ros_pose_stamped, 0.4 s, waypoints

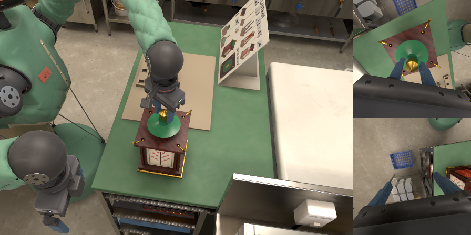R 491 -628 277, 0 0 -100, 0 100 0, 110. L 673 -337 253, 0 0 -100, -78 62 0, 40. Base. Camera 718 -836 896, -1 61 -80, 100 7 4
right_pose: {position: {x: 0.4912, y: -0.6276, z: 0.2766}, orientation: {x: 0.000, y: -1.000, z: -0.001, w: 0.001}}
right_gripper: {position: 0.1100}
left_pose: {position: {x: 0.6728, y: -0.3370, z: 0.2532}, orientation: {x: 0.434, y: -0.901, z: 0.000, w: 0.000}}
left_gripper: {position: 0.0399}
base: {forward: 0.0000, left: 0.0000, turn_left: 0.000}

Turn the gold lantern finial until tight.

right_pose: {position: {x: 0.4919, y: -0.6268, z: 0.2768}, orientation: {x: 0.000, y: -1.000, z: 0.000, w: 0.001}}
left_pose: {position: {x: 0.6736, y: -0.3365, z: 0.2526}, orientation: {x: 0.453, y: -0.891, z: -0.001, w: 0.001}}
left_gripper: {position: 0.0000}
base: {forward: 0.0000, left: 0.0001, turn_left: 0.001}
